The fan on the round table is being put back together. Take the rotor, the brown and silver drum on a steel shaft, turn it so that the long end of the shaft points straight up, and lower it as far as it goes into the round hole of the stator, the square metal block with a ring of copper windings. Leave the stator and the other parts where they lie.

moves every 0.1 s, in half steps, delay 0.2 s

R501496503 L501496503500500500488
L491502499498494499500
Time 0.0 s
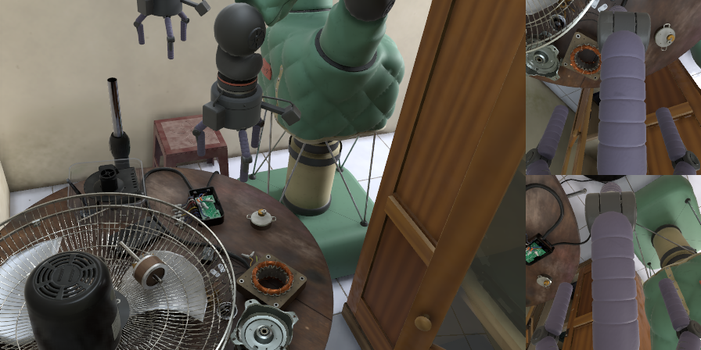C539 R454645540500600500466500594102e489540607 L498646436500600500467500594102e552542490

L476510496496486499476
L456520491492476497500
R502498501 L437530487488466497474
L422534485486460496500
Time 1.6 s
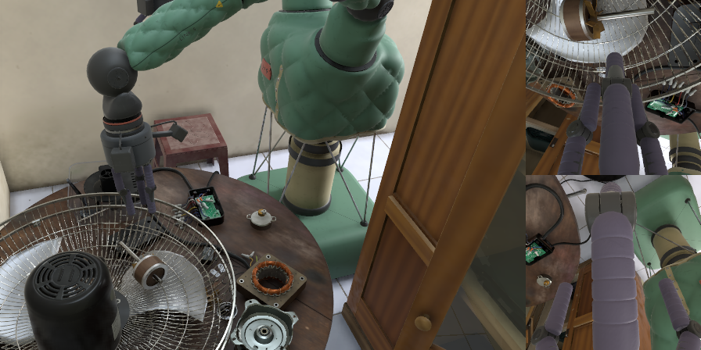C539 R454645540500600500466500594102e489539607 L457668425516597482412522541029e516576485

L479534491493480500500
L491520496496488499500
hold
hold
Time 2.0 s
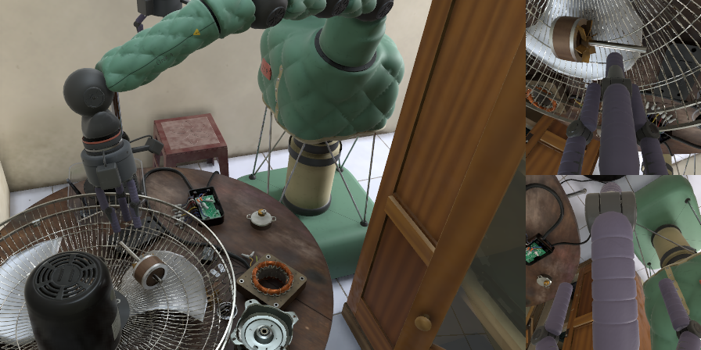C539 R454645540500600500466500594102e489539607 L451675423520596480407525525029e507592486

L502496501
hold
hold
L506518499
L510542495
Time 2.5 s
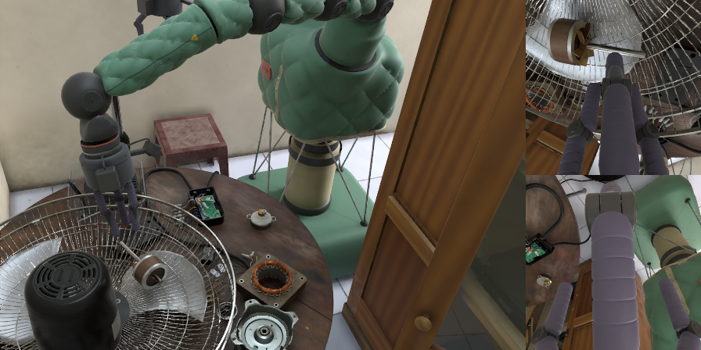C539 R454645540500600500466500594102e489539607 L451676423521596480406525523029e506595487

L517566489
L519576486497500501500
L518566488
L515552491
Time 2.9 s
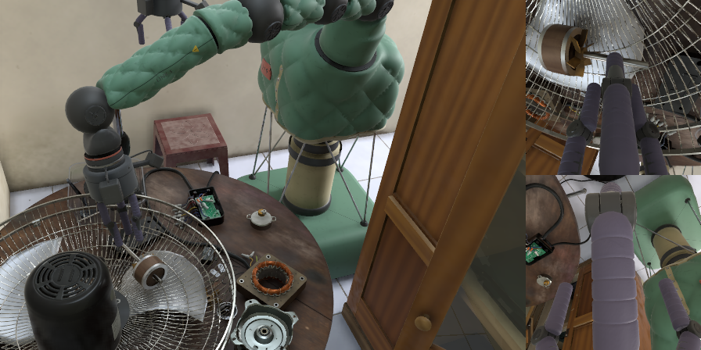C539 R454645540500600500466500594102e489539607 L452684421521596480406525524029e506599486

L510532495
L506518499500500500500
hold
hold
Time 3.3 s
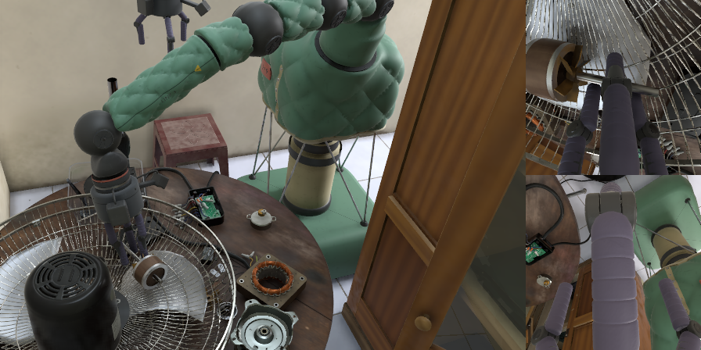C539 R454645540500600500466500594102e489539607 L454693419521596479406525523029e506605485

hold
L503494502500500500471
hold
hold
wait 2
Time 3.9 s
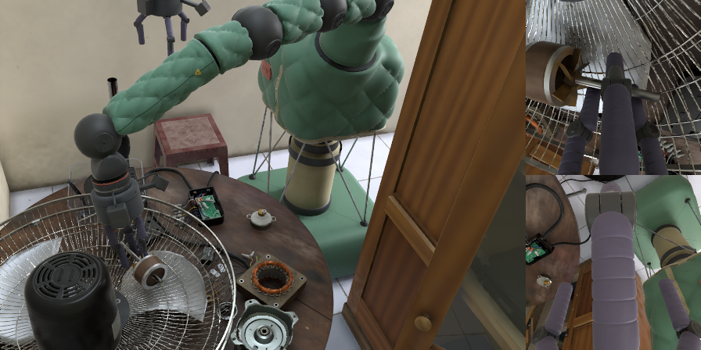C539 R454645540500600500466500594102e489539607 L455693419521596479406526523029e506607485

hold
hold
hold
hold
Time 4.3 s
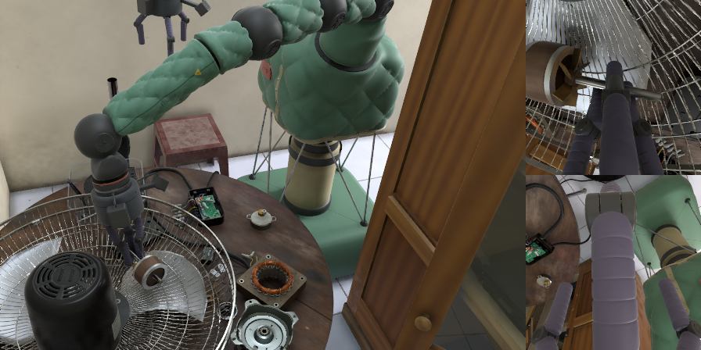C539 R454645540500600500466500594102e489539607 L455693419521596479406526523014e506607485

hold
hold
hold
L504492505
L505490508
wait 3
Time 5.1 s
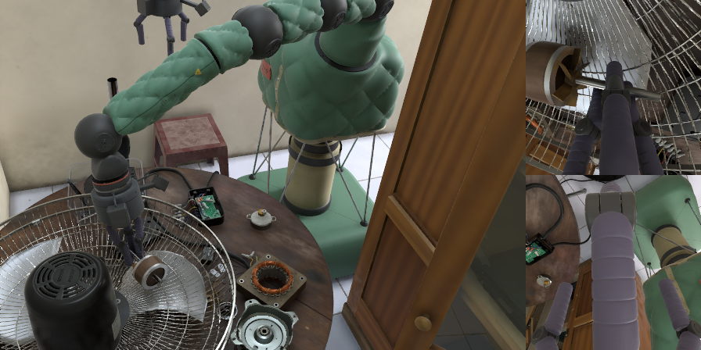C539 R454645540500600500466500594102e489539607 L455693419521596479406525523013e507606485

hold
L501486498501492510500
L500480493501486520500
L500472488506480530500
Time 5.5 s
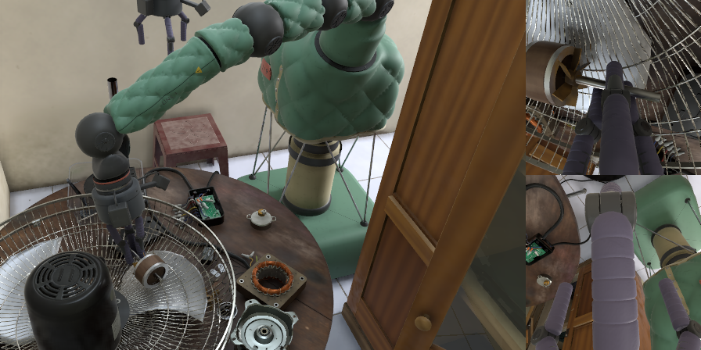C539 R454645540500600500466500594102e489539607 L455693420521596480406525523013e507605485

L500468486508476536500
L500464486507474540500
L503464485509472542500
L505464484509472542500
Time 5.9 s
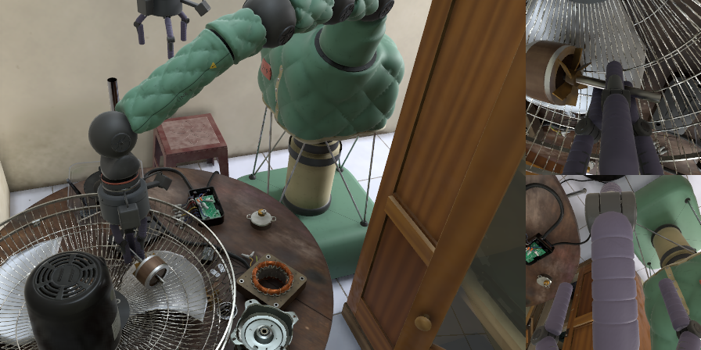C539 R454645540500600500466500594102e489539607 L454690418506599485401508513013e511599481

L509466482509472542500
L511466483509472542500
L514462483509472542500
L517456485509474542500
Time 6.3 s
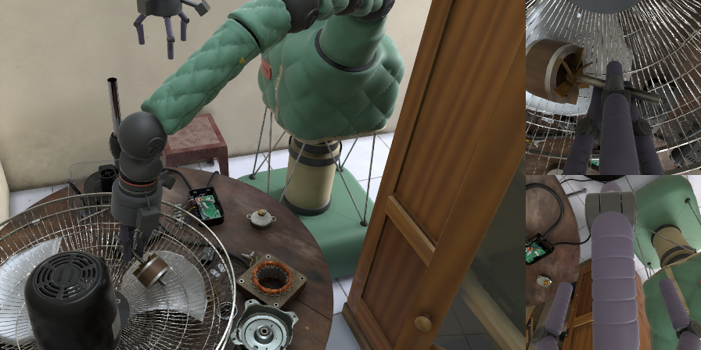C539 R454645540500600500466500594102e489539607 L455686415485598489401484497013e520589477

L523448484507474540500
L525444488506476535500
L525446490505480529500
L519460496
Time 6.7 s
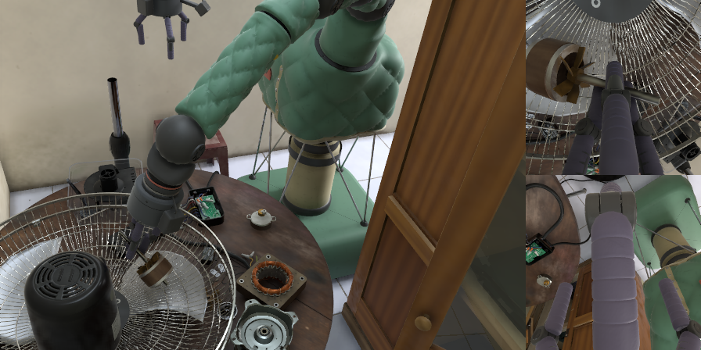C539 R454645540500600500466500594102e489539607 L457680412463593491409462482013e530581475

L513474499
L506486502
hold
hold
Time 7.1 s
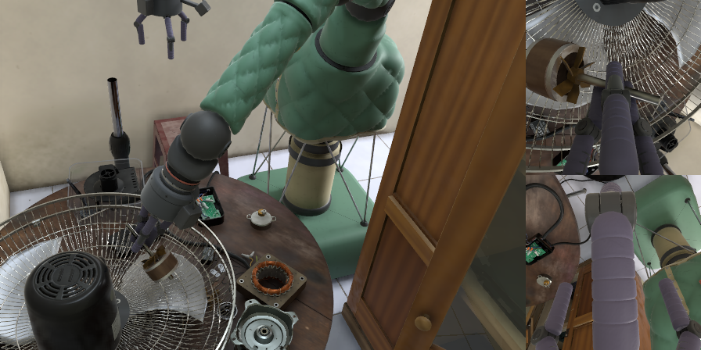C539 R454645540500600500466500594102e489539607 L460675411455589489415454475013e536574474

L517472504499494504500
L533448505502490511500
L561424506504484519500
R502496504 L586412508505480525500
L605418511509478527500
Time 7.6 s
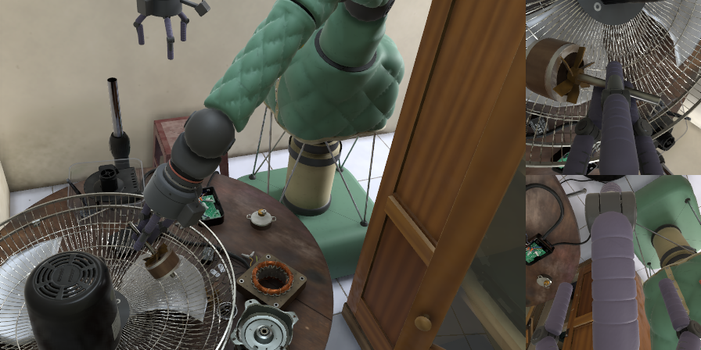C539 R454646539500600500466500594102e489539607 L462673411453588489417452473013e539571475

L618430513508476529500
L626450515509476530500
L632470517508476529500
L634492518509476530500e578480512
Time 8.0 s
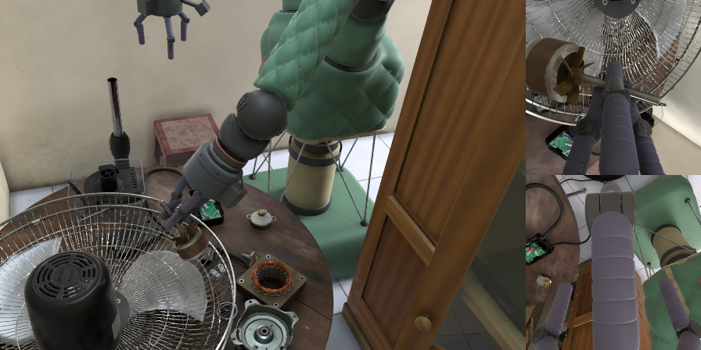C539 R454645540500600500466500594102e489539607 L476660412442580486429442461013e552558479

L631512516508476529500e570494503
L623538513509476530500e560522492
L612558511508474529500e552544479
L593574508509476527500e542560472
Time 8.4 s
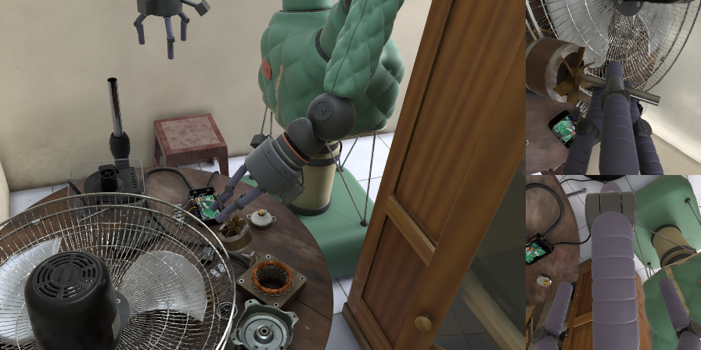C539 R454645540500600500466500594102e489540607 L497658415431570481445433450013e566553482

L571576505506478523500
L547566504504482519500
L529548502503488514500
L515526503502492508500
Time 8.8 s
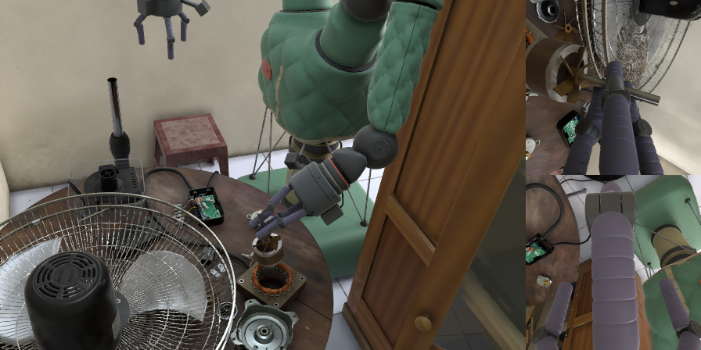C539 R454645540500600500466500594102e489540607 L513670416424560475464428440013e574561479

hold
L503500502
hold
hold
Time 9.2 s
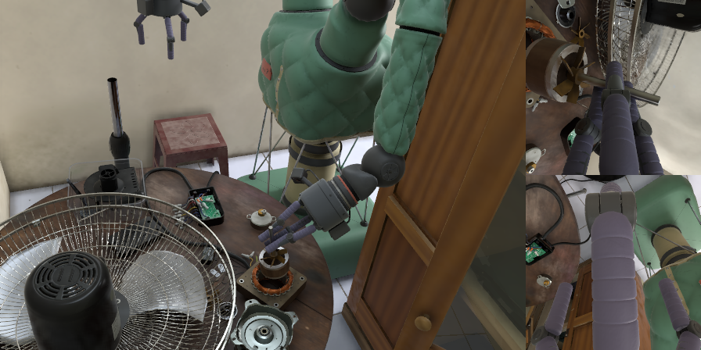C539 R454645540500600500466500594102e489540607 L517677416422555471472427437013e576567476

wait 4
L499494502
hold
hold
hold
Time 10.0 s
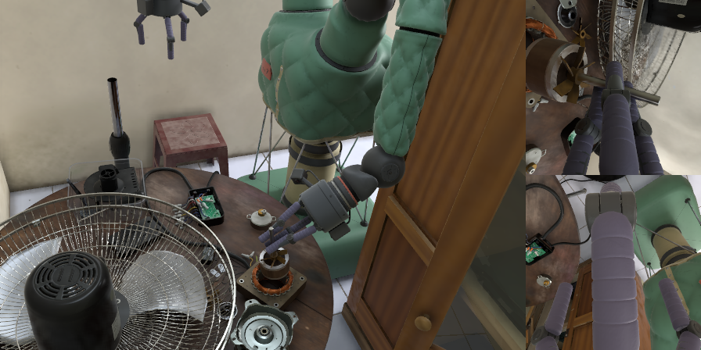C539 R454645540500600500466500594102e489540607 L517677416422555471472427437013e576567476

hold
L504504505501500503500
L505514508
L505522508
L503520507
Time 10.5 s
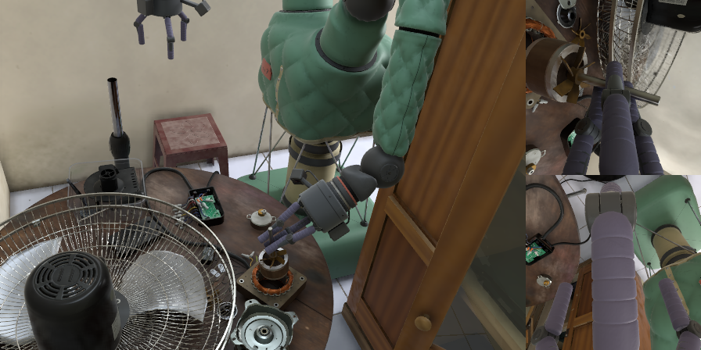C539 R454645540500600500466500594102e489540607 L517677416422555471472427437013e575567476

L501512503
L497504501
L497500501499500502500
L497498501498500503500
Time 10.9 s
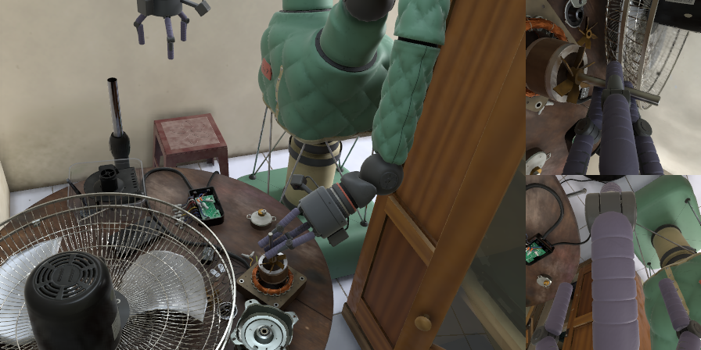C539 R454645540500600500466500594102e489540607 L517682417421554472473427437013e576571475

L502502501498500506500
L505504503498500506500
L507506504497500508500
L508506505
